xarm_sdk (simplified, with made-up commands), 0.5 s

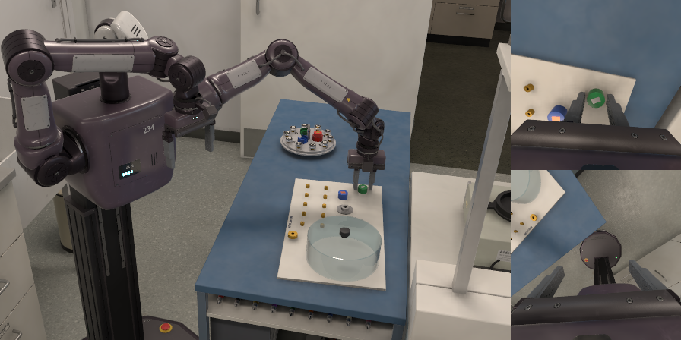R 305 37 1217, 0 0 -100, 0 -100 0, 110. L 409 643 909, 0 0 -100, 73 68 0, 36. Base. Camera 1333 -785 1952, -60 61 -51, 71 71 1
right.set_servo_cartesian([305.1, 37.1, 1216.6, 179.8, 0.1, 0.0])
right.set_gripper_position(850)
left.set_servo_cartesian([409.1, 643.5, 909.2, -179.8, 0.1, 132.7])
left.set_gripper_position(277)
base.move(0.0, 0.0, 0.0)

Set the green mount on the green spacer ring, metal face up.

right.set_servo_cartesian([305.5, 37.3, 1216.5, 179.9, 0.2, 0.0])
left.set_servo_cartesian([406.3, 644.9, 924.5, -179.8, 0.1, 132.7])
left.set_gripper_position(2)
base.move(-0.1, 0.0, 0.0)
